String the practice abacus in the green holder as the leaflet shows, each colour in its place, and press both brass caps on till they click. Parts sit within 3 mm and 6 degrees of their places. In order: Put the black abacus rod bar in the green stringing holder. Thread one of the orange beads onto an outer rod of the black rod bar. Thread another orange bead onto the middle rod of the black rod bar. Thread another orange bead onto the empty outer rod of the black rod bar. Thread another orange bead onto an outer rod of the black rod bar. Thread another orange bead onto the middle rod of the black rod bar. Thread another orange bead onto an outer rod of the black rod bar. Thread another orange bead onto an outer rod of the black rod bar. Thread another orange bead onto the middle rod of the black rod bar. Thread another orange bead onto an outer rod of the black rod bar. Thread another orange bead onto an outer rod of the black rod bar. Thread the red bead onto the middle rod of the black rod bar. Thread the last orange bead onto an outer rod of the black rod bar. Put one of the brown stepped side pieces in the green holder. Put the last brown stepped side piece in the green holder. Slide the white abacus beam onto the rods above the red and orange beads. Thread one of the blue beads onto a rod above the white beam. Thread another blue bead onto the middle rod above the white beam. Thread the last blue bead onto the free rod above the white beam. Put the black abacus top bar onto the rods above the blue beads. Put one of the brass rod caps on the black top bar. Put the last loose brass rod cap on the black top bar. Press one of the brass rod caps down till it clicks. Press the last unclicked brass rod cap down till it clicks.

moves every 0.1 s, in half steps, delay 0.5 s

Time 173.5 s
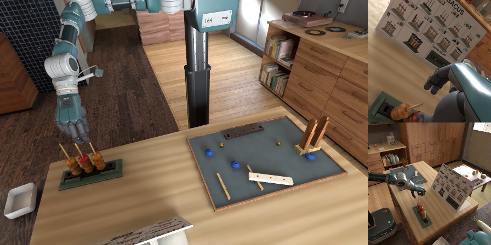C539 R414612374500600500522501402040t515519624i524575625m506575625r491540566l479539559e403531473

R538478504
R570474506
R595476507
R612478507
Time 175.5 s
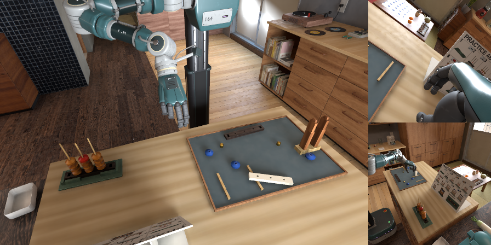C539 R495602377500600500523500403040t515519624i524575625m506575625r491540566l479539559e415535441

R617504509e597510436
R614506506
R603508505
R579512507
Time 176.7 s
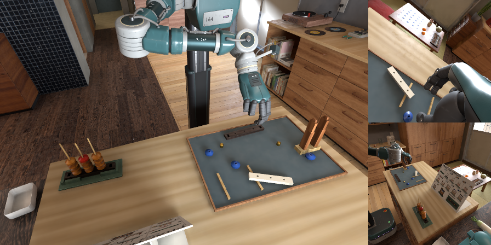C539 R551605379500600500523500403040t515519624i524575625m506575625r491540566l479539559e463545405

R505500503500500500500 B502534500
R510498506 B503546500
B503555501
B504561500
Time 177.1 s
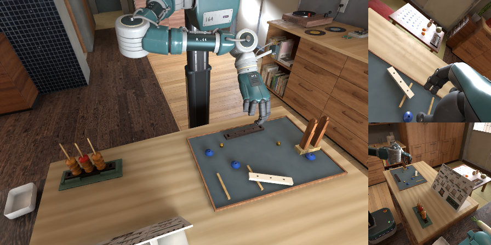C539 R552605379500600500524500403040t515519624i524575625m506575625r491540566l479539559e463545405

B504563500
B504562500
B503556500
R499500502 B503548500
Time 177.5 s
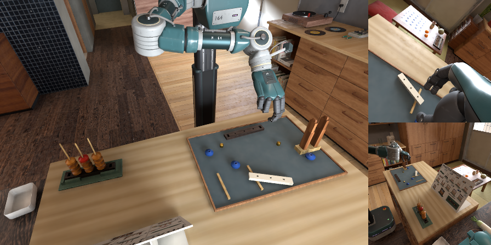C539 R566605383500600500524500403040t515519624i524575625m506575625r491540566l479539559e475545408

B502538500
B501525500
B500511500
hold
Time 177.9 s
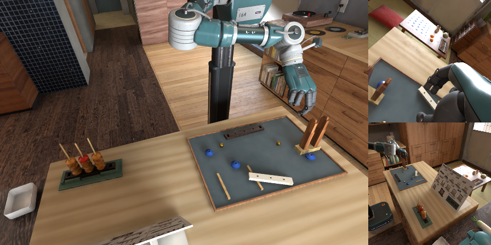C539 R591605389500600500524500403040t515519624i524575625m506575625r491540566l479539559e499545414

hold
hold
hold
hold
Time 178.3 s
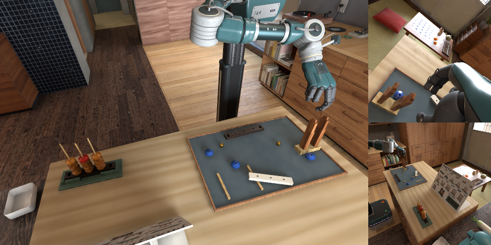C539 R606605393500600500524500403040t515519624i524575625m506575625r491540566l479539559e515545418

hold
hold
hold
R515494502
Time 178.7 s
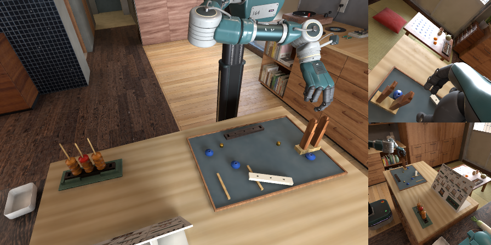C539 R604605392500600500524500403040t515519624i524575625m506575625r491540566l479539559e515545419

R534490501
R560504498
R572522497
R560532500
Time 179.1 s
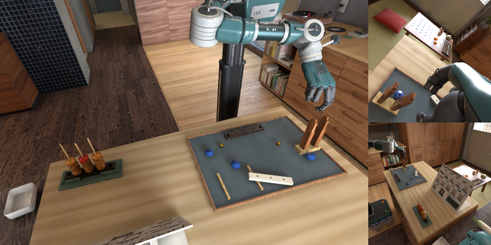C539 R605605393500600500524500403040t515519624i524575625m506575625r491540566l479539559e516545418

R537528500
R515516502
hold
hold
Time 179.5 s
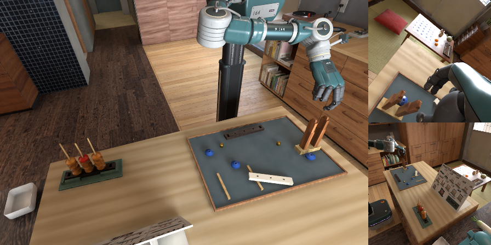C539 R613606392500600500524500403040t515519624i524575625m506575625r491540566l479539559e522545417

hold
hold
Rt500496501i499505501m500496498
Rt500487502i497515502m499483488
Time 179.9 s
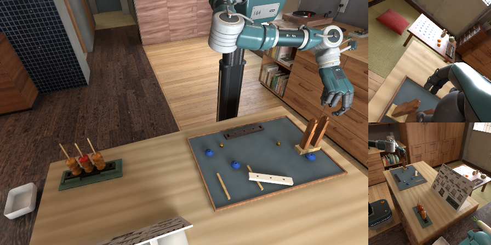C539 R620610392500600500524500403040t515519624i524575625m506575625r491540566l479539559e531549416

Rt500477501i496522501m499470468
R501500502t500474498i495525497m500475458
Rt500481497i494516496m501487464
Rm501498484
Rm501499494
Rm500500497
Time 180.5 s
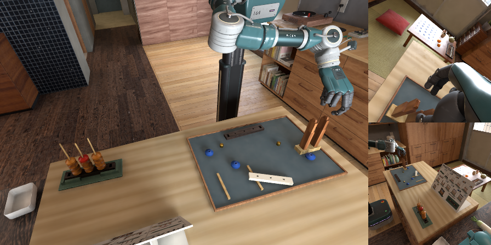C539 R620610392500600500524500403045t515515625i523581627m506569622r491540566l479539559e531549416

hold
hold
hold
hold
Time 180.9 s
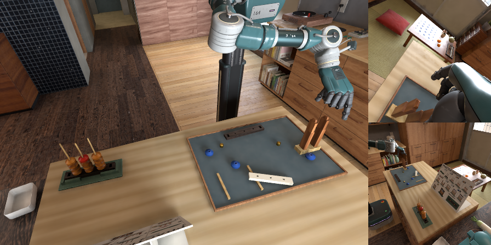C539 R620610392500600500524500403070t515489623i516605624m506544578r491540566l479539559e531550416

hold
R501516504t500507502i500491502e500500500
R499534502500502500500t500513502i500485502
R501544502t500515501i500483501
R501544502t500511500i500488500
R501540504t500508499i500489500
R501532502t500510500i500487500
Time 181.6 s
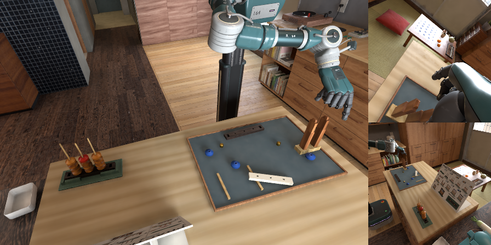C539 R620610392500600500524500403072t515488623i515605624m506544575r491540566l479539559e531550416

R501520502t500512500
Rt500511500i500495500
Rt500503500i500496500m500500499
Rt500514498i501483497m500500497r500500498l500501499
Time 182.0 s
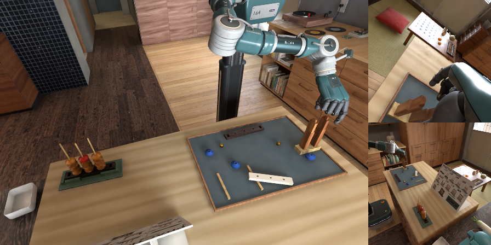C539 R619618392500600500523500403047t515503625i515587625m506544575r491540566l479539559e532553417

Rt500501500i500499500m500500499r499500500l500500501
Rt500505499i500495499l500500501
Rt500499500i499503501m500500502r500500501
Rt500506500i499498500
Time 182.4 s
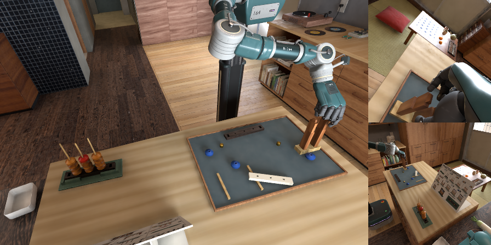C539 R619623392500600500523500403029t515515625i516575625m506544575r491540566l479539559e532556418

Rt500503501i500498501
Rt500504500i500497500
Rt500504500i500496500
Rt500507498i500493498r500500499
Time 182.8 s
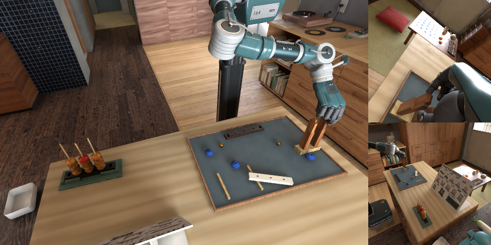C539 R619623392500600500523500403020t515521624i516569625m506544573r490540566l479539559e532556418

Rt502521494i503480493m500500497r500500497l500501498
Rt503533487i505468486l501500497
Rt503533486i506468485m500500497r500500497l501501497
R501496504i505469486m500500497r500500497l501501497
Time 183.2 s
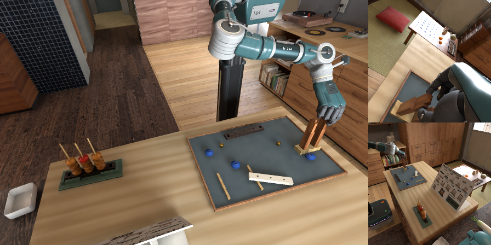C539 R619623392500600500523500403015t515525624i515567625m506543574r490540566l479539560e532555418

R501484504t504530488i503471487m500500497r500500497
R501472504t504527490i504473489m500500497r500500497l500500498
R501466504t504523492i504477491m500500497r500500497l500500498
R501468504t504520493i502480493m500500497l500500498e498478494
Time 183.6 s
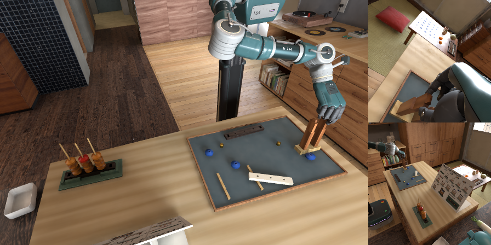C539 R619623392500600500523500403009t515529624i517564625m506543572r490540564l479539558e532555418

R502478501t503518495i500482494m500500497r500501497l500501498
Rt503516495i500483494m500500497l500501498
Ri501484495
Rt502514496i503486496m500501498r499501499l500501499
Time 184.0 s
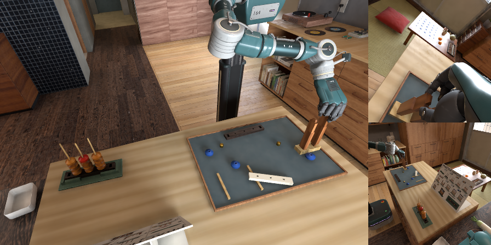C539 R619620392500600500523500403009t514529624i517564625m506544568r490540560l479540555e531554417

Rt501513496i502487496l500501499
Ri502485495m500501499r499501499
R501498504t500514496i502484495r500502499
Rt501516495i503483494e498506499
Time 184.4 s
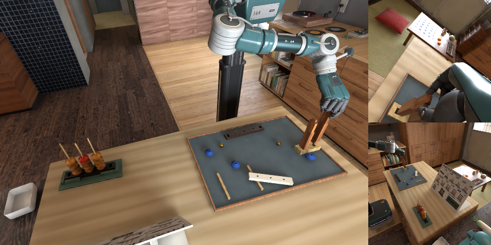C539 R619616392500600500523500403010t516529624i515564625m506544564r491541557l479541552e531551417

Rt501518495i503482494
Re498510499
Rt501519494i503481494e498510499
Re498514499
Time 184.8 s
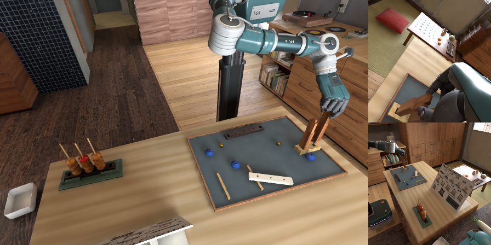C539 R619616392500600500523500403011t516529624i515564625m506545563r490542556l478542551e531551417

R501496502i503482494e497514497
Rt501518495e497514497
Rt501516495i503484494e499516496
Rt500515496i502484495e499516496
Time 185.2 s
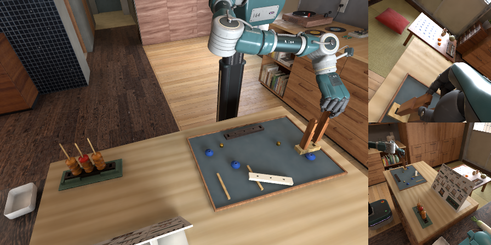C539 R619616392500600500523500403011t516529624i515564625m506545563r490543556l478542551e531552416

Ri502485496e499520498
Rt500516495i502484495e498518499
Re499518498
Rt501514496i503486495e499522498
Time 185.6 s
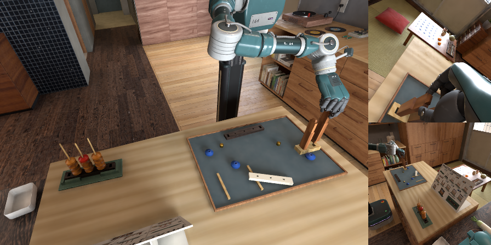C539 R619616392500600500523500403011t516529624i515564625m506545563r490543556l478542551e530556416

Rt501512497i502487496e499520498
R501496504e499518498
Rt501514496i502486496e499518498
Rt501515495i502485495e499520498
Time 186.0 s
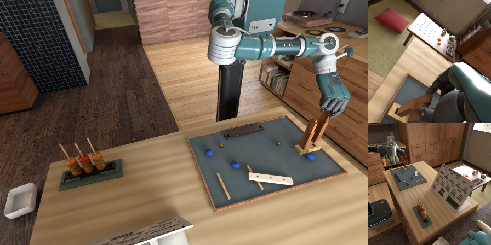C539 R619616392500600500523500403011t515529624i515564625m506545563r490543556l478542551e530559415

Re499522498
Re499524498
Rt502517495i503483494e499524498
Rt502519494i504481493e499524498
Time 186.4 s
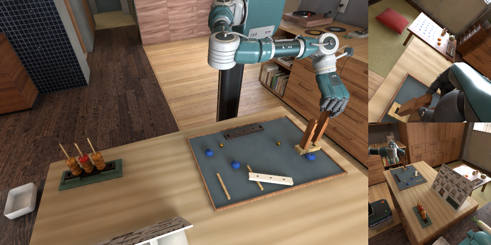C539 R619616392500600500523500403011t515528624i515564625m506545563r490543556l478542551e530563415

Rt502520494i504480493e501526498
Rt502521493e501522502
Rt502522493i502479492e501520502
R501500504i502478492e501522502
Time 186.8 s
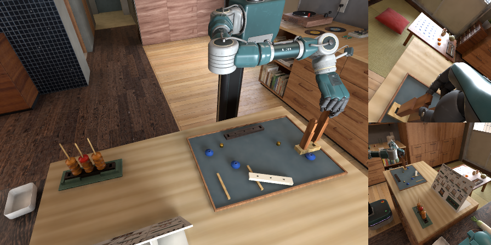C539 R619616392500600500523500403011t515529624i515564625m506545563r490543556l478542551e530567415

Re502526501
Rt503522493i503479492e502526501
Rt503521493i502480492e502524501
Rt503519494i502482493e502520501
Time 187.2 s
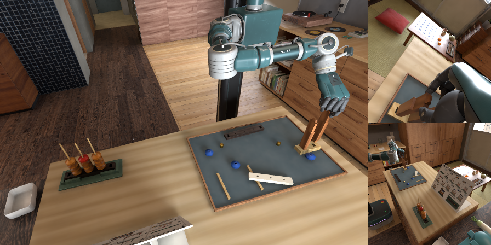C539 R619616392500600500523500403011t515529624i517564625m506545563r490543556l478542551e530572414

Rt503518495i502483494e502518501
hold
Re500514500
Re500514500
